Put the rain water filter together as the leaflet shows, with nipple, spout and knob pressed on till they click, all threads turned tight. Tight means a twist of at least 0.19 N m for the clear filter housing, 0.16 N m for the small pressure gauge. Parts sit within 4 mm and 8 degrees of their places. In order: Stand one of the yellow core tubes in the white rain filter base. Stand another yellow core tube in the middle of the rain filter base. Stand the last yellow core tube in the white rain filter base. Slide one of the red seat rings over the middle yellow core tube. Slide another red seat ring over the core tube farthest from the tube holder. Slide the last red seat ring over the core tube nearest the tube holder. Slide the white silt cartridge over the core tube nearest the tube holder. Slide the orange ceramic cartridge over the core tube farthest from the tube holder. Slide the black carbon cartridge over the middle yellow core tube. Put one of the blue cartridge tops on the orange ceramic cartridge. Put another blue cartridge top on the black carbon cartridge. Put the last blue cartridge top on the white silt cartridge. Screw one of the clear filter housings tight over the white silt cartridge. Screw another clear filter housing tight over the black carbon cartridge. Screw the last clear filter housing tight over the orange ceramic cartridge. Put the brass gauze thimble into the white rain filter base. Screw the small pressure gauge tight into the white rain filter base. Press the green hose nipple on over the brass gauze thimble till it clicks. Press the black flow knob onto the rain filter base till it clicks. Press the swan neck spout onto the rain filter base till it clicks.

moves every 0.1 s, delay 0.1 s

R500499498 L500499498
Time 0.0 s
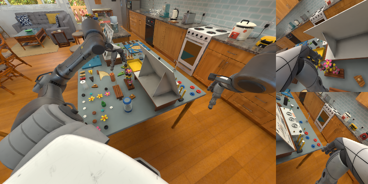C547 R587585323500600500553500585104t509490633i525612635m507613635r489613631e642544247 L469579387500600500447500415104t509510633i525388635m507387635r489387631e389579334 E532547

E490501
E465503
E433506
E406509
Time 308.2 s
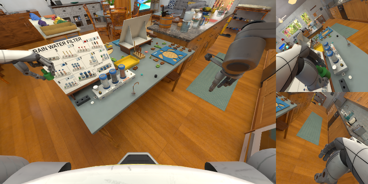C550 R600586334500600500586500550045t514520634i526582636m507582635r489543571e641505271 L389571339509599511436514424024t515470634i526430635m506429635r489453560e351517230 E500550

L526508516500491501500t500487497
L532519520500487501500t500487497
L534529520501485500500t500487496
L533534518501484500500t500487496
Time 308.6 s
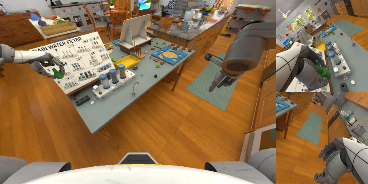C550 R600587334500600500586500550045t514520634i526582636m507582635r489543571e641505271 L399576345507599511446513417024t515470634i526430635m506430635r489453560e350517238 E500550

L531538516501483500500t500487496
L529541515501482499500t500487497
L528543514502482499500t500487497
L527544514502483500500t500487497
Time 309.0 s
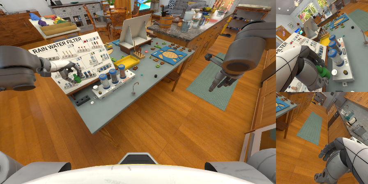C550 R600587334500600500586500550045t514520634i526582636m507582635r489543571e641505270 L412592353504599512468512406024t515470634i526430635m506430635r489453560e350521255 E500550

L526544515501483500500t500487497e508534554
L525544515501484500500t500487497e513536554
L522542513501487500500t500487497
L515537508501492500500t500487497
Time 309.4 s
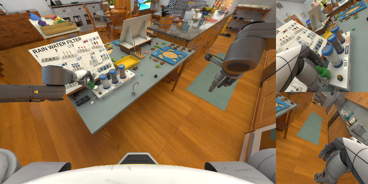C550 R600587334500600500586500550045t514520634i526582636m507582635r489543571e641505270 L423611360501599513492513401024t515470634i526430635m506430635r489453560e353535277 E500550

L507528503501496500500t500487497
L502514499t500487496
L500503499t500487496
Lt500487496
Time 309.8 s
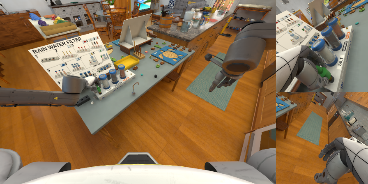C550 R600587334500600500586500550045t514520634i526582636m507582635r489543571e641505270 L427623362500599514500514401024t515470634i526430635m506430635r489453560e356546285 E500550

Lt500487497
L501500499t500487497
L501503499t500487497
L501505499t500487497
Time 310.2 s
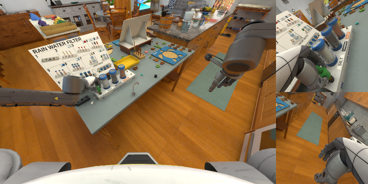C550 R600587334500600500586500550045t514520634i526582636m507582635r489543571e641505270 L427624362500599514500514401024t515470634i526430635m506430635r489453560e356546285 E500550

L501506499t500487497
L501506499t500487497
L500506499t500487497
L500506499t500487497
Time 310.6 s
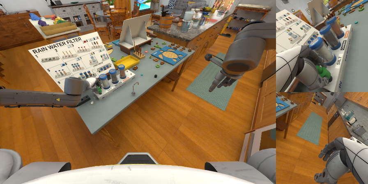C550 R600587334500600500586500550045t514520634i526582636m507582635r489543571e641505270 L428626362500599514500514401024t515470634i526430635m506430635r489453560e356548286 E500550

L500505499t500487497
L500505499t500487496
L500506499t500487496
L500506499t500487496
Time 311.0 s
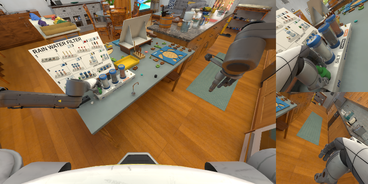C550 R600587334500600500586500550045t514520634i526582636m507582635r489543571e641505270 L428629362500599514500514401024t515470634i526430635m506430635r489453560e356550286 E500550

Lt500487497
Lt500487497
L500499499t500487497
Lt500487497
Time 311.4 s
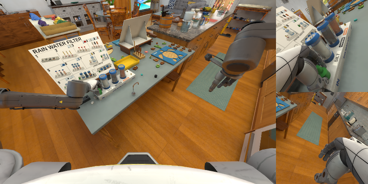C550 R600587334500600500586500550045t514520634i526582636m507582635r489543571e641505270 L428631362500599514500514401024t515470634i526430635m506430635r489453560e357551286 E500550

Lt501477492i498512496m500509496r500501501
Lt504460482i497521492m500518492r500501502
L500501499t507448471i496528488m499524488r500501501
L500503499t507449472m499524488e503500505
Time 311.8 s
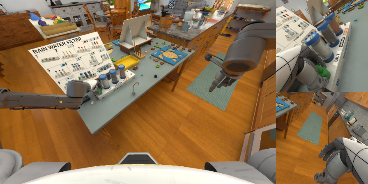C550 R600587334500600500586500550045t514520634i526582636m507582635r489543571e641505270 L427631362500599514500514401022t515469634i526430635m507430634r489454561e357551286 E500550

L501506500t507449471m500525488r500499499
L500507501t507450471i488519491m501526486
L501510500t507449471m498527486
L501513501t507450471i489522490
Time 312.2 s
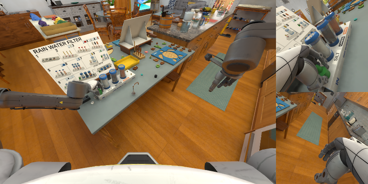C550 R600587334500600500586500550045t514520634i526582636m507582635r489543571e641505271 L427632363500599515500515401018t516467633i532436634m507429635r489453561e357551288 E500550

L499514501t507450470i494526488m500528486
L498514501t507450470
L497515501t507450470
Lt507450471
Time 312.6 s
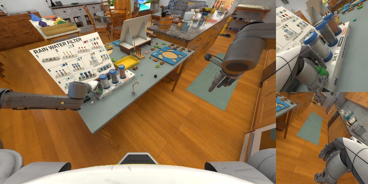C550 R600587335500600500587500550045t514520634i526582636m507582635r489543571e640505272 L428633363500599515500515401019t516466633i525432634m502429635r489453561e357553289 E500550

Lt507450471m503527487
Lt507450471
Lt507450471
L495510501t507450470m496529485
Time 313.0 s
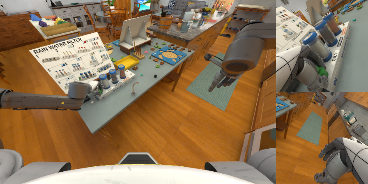C550 R599587335500600500586500550045t514520634i526582636m507582635r489543571e640505272 L428633363500599515499515401020t516467633i524433634m509428636r489453561e357553289 E500550

L495504501t507450470i498526489
L495499501t507450470
L494496500t507450470
L491494500t507451471
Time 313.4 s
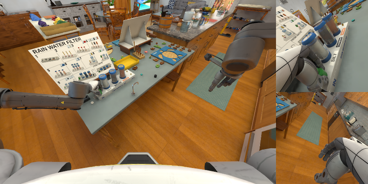C550 R599587334500600500586500550045t514520634i526582636m507582635r489543571e640505271 L429632362501599514499514401019t516466633i518433634m504428636r489453561e357552288 E500550

Lt507451471
Lt507451471
Lt507452471
Lt507452471
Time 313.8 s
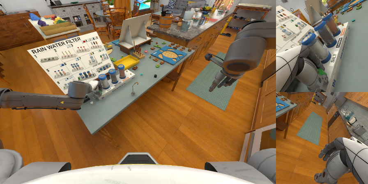C550 R599587334500600500586500550045t514520634i526582636m507582635r489543571e640505270 L429632362501599513500513401017t516465633i518434634m503428636r489453561e356552287 E500550

R495499503500499500500t500503500i500497500m500497500 Lt504468486i503517494m502518492
R486498515500497500500t500506499i499496499 Lt500494498i501503499m500503499
R477498529500495500500t500501500i500498500m500499500 L491496500t500501500i499500500m499500500
R471501539500493500500t500501500m500499500 Li498500500
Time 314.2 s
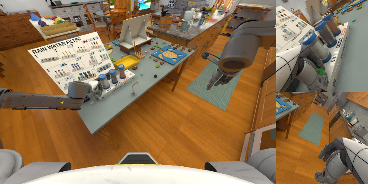C550 R596587339499600500585501553039t514524634i525578635m507579635r489543571e638504273 L429632362501599514500514401021t516466633i520432634m504426637r489453561e356552287 E500550

R468505543501491500500t500499500 Lt500499499i498500499m500500499
R467508544501490500500e471497543 Lt500498499
R469512544501489500500 L496499499t500500499i499500499m500496500
R470515543501488500500 Lt499506500i501494500m501493500r500502504
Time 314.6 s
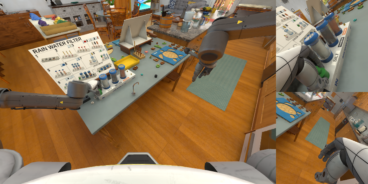C550 R583589357500600499577501563040t514523634i526579636m507579635r489543571e628501291 L428632362501599514500514401027t515471633i518428635m503426636r489453561e357551287 E500550

R470517542501488500500 Lt499507500i503491500m502495499r500503507
R470519542501488500500 Lt499507501i506490500m503499499r500503507
R471520542501488501500 L500495499t500502501i504496501r500501506
R472522541501488501500e472517531 L500485499i504501501
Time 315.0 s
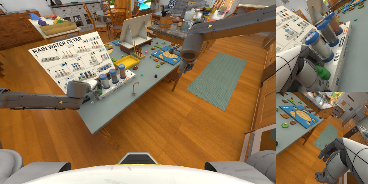C550 R571597376501600499565501576040t514523634i526579636m507578635r489543571e616505307 L428631362500599514500514401042t514478634i523418635m506421635r489457568e357551286 E500550

R473523541502489501500 L501472499i502504500r500500502
R473524540502489500500 L501459498499498500500t500499500r500500501
R473524540502489500500 L501451499499497500500i501502500r500500501e502468499
R473525540501489501500 L500448500499495501500
